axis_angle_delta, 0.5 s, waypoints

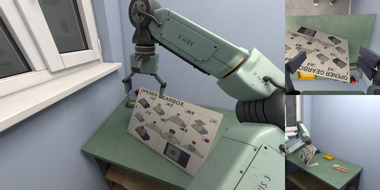R 563 122 338, 1 1 -100, 3 100 1, 120. Base. Camera 242 28 534, 82 26 -51, 30 -95 0

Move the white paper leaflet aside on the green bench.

position: 4.9 -6.0 0.6; rotation: 0.24 0.03 -0.97 40.9; gripper: 6.1
base: 0.0 0.0 0.0
